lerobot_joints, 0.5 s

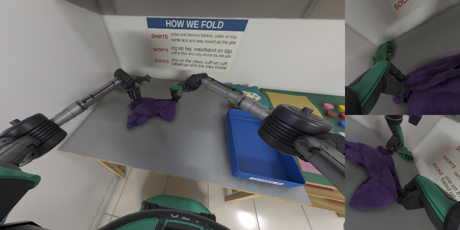R joints 76 8 -78 52 80 -42 -18, 637 81 69, 8 8 -99, 57 82 11, 0, tips 15 37 125, 21 50 126, 3 48 126, -13 47 122, -28 49 110. L joints 57 43 -52 77 37 -67 48, 633 308 54, -6 -3 -100, -94 -33 7, 0, tips 15 -37 125, 22 -51 126, 4 -52 126, -13 -47 122, -28 -49 109. Torso joints 257. Base. Head 9 43. Camera 129 13 527, 64 11 -76, 15 -99 -2
{"right_j1.pos": 75.5, "right_j2.pos": 7.6, "right_j3.pos": -78.3, "right_j4.pos": 51.5, "right_j5.pos": 80.1, "right_j6.pos": -41.5, "right_j7.pos": -18.3, "right_grip.pos": 0, "right_thumb_x.pos": 14.8, "right_thumb_y.pos": 36.8, "right_thumb_z.pos": 125.4, "right_index_x.pos": 21.1, "right_index_y.pos": 49.9, "right_index_z.pos": 125.5, "right_middle_x.pos": 3.4, "right_middle_y.pos": 47.8, "right_middle_z.pos": 125.7, "right_ring_x.pos": -12.7, "right_ring_y.pos": 47.2, "right_ring_z.pos": 121.8, "right_little_x.pos": -27.8, "right_little_y.pos": 49.2, "right_little_z.pos": 109.5, "left_j1.pos": 56.6, "left_j2.pos": 42.7, "left_j3.pos": -51.7, "left_j4.pos": 76.6, "left_j5.pos": 37.2, "left_j6.pos": -67.5, "left_j7.pos": 48.0, "left_grip.pos": 0, "left_thumb_x.pos": 14.9, "left_thumb_y.pos": -36.6, "left_thumb_z.pos": 125.0, "left_index_x.pos": 21.8, "left_index_y.pos": -51.0, "left_index_z.pos": 125.8, "left_middle_x.pos": 4.4, "left_middle_y.pos": -51.6, "left_middle_z.pos": 126.2, "left_ring_x.pos": -12.8, "left_ring_y.pos": -46.8, "left_ring_z.pos": 121.8, "left_little_x.pos": -27.5, "left_little_y.pos": -49.1, "left_little_z.pos": 109.3, "t1.pos": 257.2, "forward.pos": 0.0, "left.pos": 0.0, "turn_left.pos": 0.0, "pan.pos": 8.7, "tilt.pos": 43.0}

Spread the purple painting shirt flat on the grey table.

{"right_j1.pos": 80.3, "right_j2.pos": 16.4, "right_j3.pos": -78.6, "right_j4.pos": 65.7, "right_j5.pos": 79.9, "right_j6.pos": -45.8, "right_j7.pos": -10.7, "right_grip.pos": 0, "right_thumb_x.pos": 19.2, "right_thumb_y.pos": 73.1, "right_thumb_z.pos": 107.8, "right_index_x.pos": 18.7, "right_index_y.pos": 29.9, "right_index_z.pos": 115.7, "right_middle_x.pos": 4.9, "right_middle_y.pos": 38.9, "right_middle_z.pos": 120.4, "right_ring_x.pos": -12.7, "right_ring_y.pos": 47.2, "right_ring_z.pos": 121.8, "right_little_x.pos": -27.7, "right_little_y.pos": 49.2, "right_little_z.pos": 109.5, "left_j1.pos": 55.6, "left_j2.pos": 52.9, "left_j3.pos": -47.9, "left_j4.pos": 91.3, "left_j5.pos": 42.4, "left_j6.pos": -64.4, "left_j7.pos": 39.7, "left_grip.pos": 0, "left_thumb_x.pos": 18.8, "left_thumb_y.pos": -71.7, "left_thumb_z.pos": 108.2, "left_index_x.pos": 18.7, "left_index_y.pos": -30.6, "left_index_z.pos": 116.8, "left_middle_x.pos": 4.9, "left_middle_y.pos": -41.2, "left_middle_z.pos": 120.8, "left_ring_x.pos": -12.7, "left_ring_y.pos": -47.4, "left_ring_z.pos": 121.8, "left_little_x.pos": -27.6, "left_little_y.pos": -49.8, "left_little_z.pos": 109.3, "t1.pos": 256.6, "forward.pos": 0.1, "left.pos": 0.0, "turn_left.pos": 0.0, "pan.pos": 8.5, "tilt.pos": 43.0}
